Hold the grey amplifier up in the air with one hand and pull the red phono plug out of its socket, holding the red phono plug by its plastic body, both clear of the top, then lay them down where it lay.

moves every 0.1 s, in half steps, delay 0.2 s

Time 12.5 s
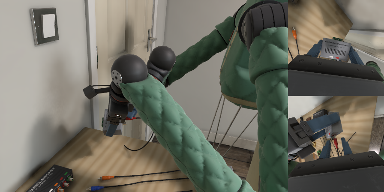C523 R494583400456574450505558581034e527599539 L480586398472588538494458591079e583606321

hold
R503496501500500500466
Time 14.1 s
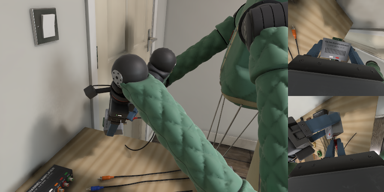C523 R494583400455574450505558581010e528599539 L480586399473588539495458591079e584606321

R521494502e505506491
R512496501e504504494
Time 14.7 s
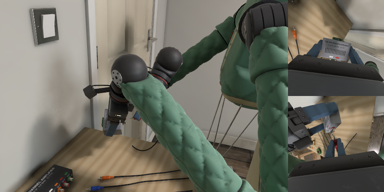C523 R500583400456574450505558581010e529601538 L480586399472588538494458591079e583606321

hold
hold
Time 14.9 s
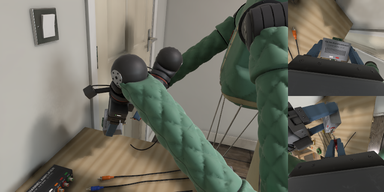C523 R500583400456574450505558581010e529601538 L480586399472588538494458591079e583606321

hold
hold
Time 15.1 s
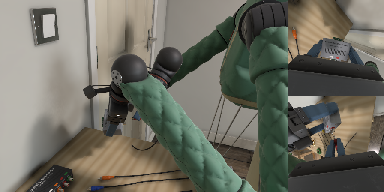C523 R500583400456574450505558581010e529601538 L480586399472588538494458591079e583606321

hold
hold
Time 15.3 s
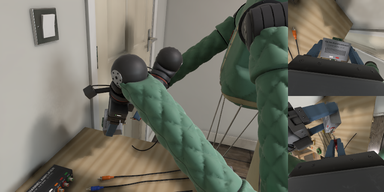C523 R500583400456574450505558581010e529601538 L480586399472588538494458591079e583606321

hold
hold
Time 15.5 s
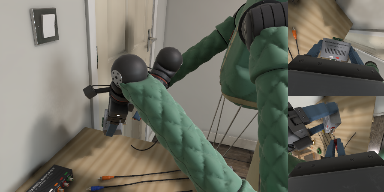C523 R500583400456574450505558581010e529601538 L480586399472588538494458591079e583606321

hold
R507492506 L499504498493504503500
R512488508 L497512493483508506500
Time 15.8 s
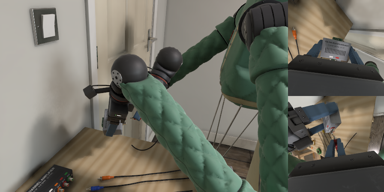C523 R500583400456574450505558581010e529601538 L480586399472588538494458591079e583606321

R518484510503498501500 L493520490475512507500
R520486510505496502500 L491526486471514509500
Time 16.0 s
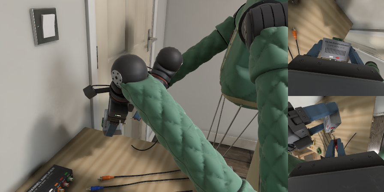C523 R500582400456574450505558581010e529600539 L479587398472589536497462592079e583604319

R528488507508496503500e473466504 L491534484469514510500
R536494506512494503500e457446507 L491538484469514510500
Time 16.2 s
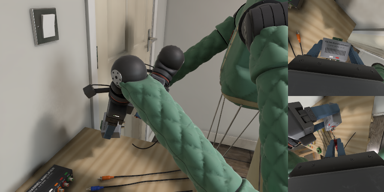C523 R502581401456575450504557582010e528599539 L478590397471591529502471596079e582600316

R548504500519490502500e449432499 L491546486471514509500
R559516495524486504500e443418491 L492556488475514507500
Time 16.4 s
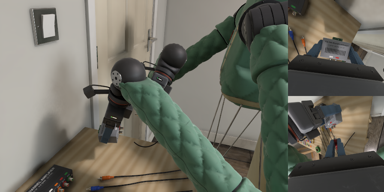C523 R505580402455576452503555584010e524594540 L477594395469593520508481598079e582596312

R561522489527484505500e453430475 L494552492483510506500
R558524487527484505500e456430467 L498546496489506505500
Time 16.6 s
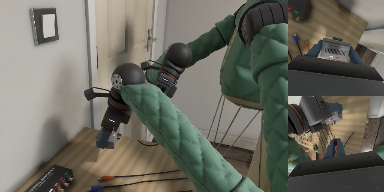C523 R510581402457578456498548587010e518586539 L476600394467594512513492599079e582593310

R548522489521488503500e460430470 L502534499
R532514494515490504500e469444477 L502522499498500501500
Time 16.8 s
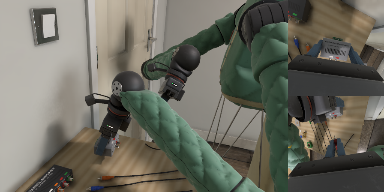C523 R514583401457581460494542591010e515582538 L475604393466594509516497599079e583593310

R519508498 L503512501
L503504503
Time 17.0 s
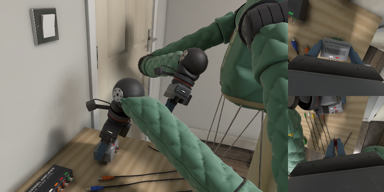C523 R519586399457583464489534593010e511575535 L475608393465593507517499598079e585593310

hold
R501498502502500499500 L503498501
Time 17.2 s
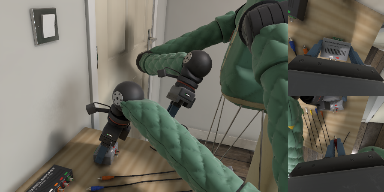C523 R522587399457584466486531594010e510572533 L475611392465593507517499599079e585594310

hold
hold
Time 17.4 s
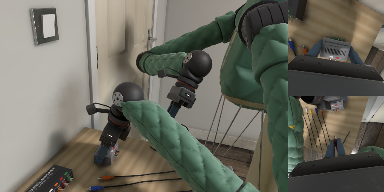C523 R522587399457584466486531594010e510572533 L475611393465593507517499599079e585594310

R503496501 L503496501498500501523
hold
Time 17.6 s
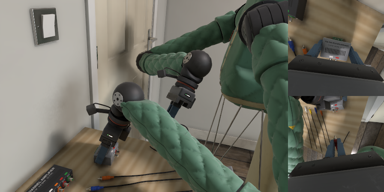C523 R521587399458584467486530594010e509572533 L475611393465593507517499599079e585594310

L501496502
hold
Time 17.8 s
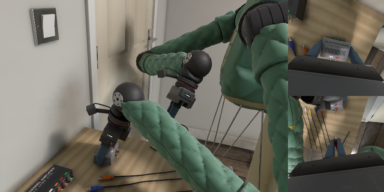C523 R521587399458584467486530594010e509572533 L475611392465593506517500599079e585594310

R501498502 L503494501
R495500503501498502500 L510472498
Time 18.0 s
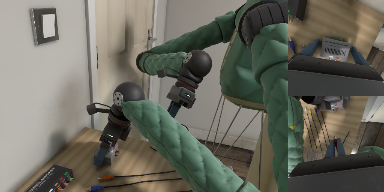C523 R522587399458584467486530594010e509572533 L475611393465593506517500599102e585594310

R482506504505496502500 L514448496
R457516507515492504500 L510432493
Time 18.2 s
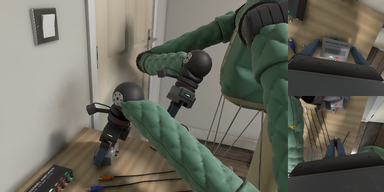C523 R521587399458584467486530594010e509572533 L475610392465593506517500599102e585593310

R434528509522488505500e484464508 L500426487
R422534512525486506500e485462505 L486432484
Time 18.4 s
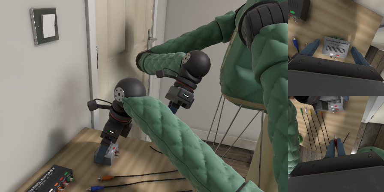C523 R520588399458585468485529595010e509571534 L476606392465593506517500599102e585592309

R420540513527486505500e484462503 L473442484
R426544512524486504500e487468500 L458454480
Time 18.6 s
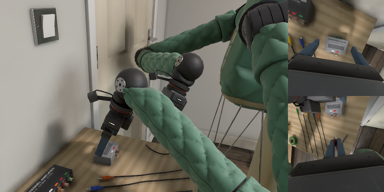C523 R513591400457586473480521596010e507567535 L476599391465593506517500599102e582590308

R441546510520488504500e492478497 L450460477
R461540507512492503500e497492495 L451470479
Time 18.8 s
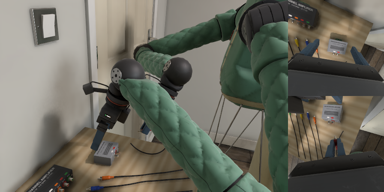C523 R504596401457588479475511596010e505562535 L473593389465593506517500599102e578588307

R482530504506496504500 L458478484499498503500
R495516503 L476488491
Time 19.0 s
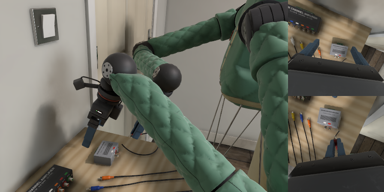C523 R496602402457589484470502595010e504559535 L466588386465593506517500599102e571584305

hold
hold
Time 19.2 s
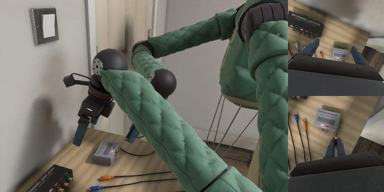C523 R494606402456589485469500595010e504560535 L462587384464593506516500599102e569583305

R505498502
hold
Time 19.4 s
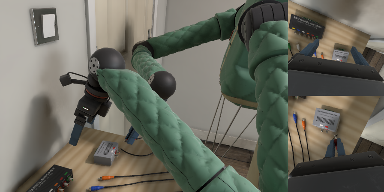C523 R494606402456588485469500595010e504560535 L462586384464593505516500599102e569583305

R503498501
hold
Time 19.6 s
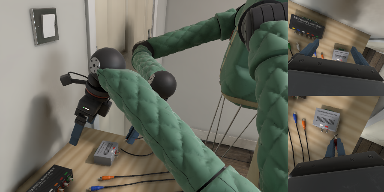C523 R494606402456588485469500595010e504560535 L462586384464593505516501599102e569583305

R503502497
R504512489
R504520476
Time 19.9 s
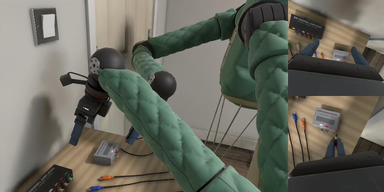C523 R494606402456588485469500595010e504560535 L462586384464593505516501599102e569583305

R504522465502500499500
R506516460
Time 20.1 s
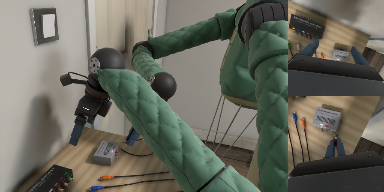C523 R494607401456588485469500595010e504560534 L462586384464593505516501599102e569583305

R506510460e507514457
R504508470
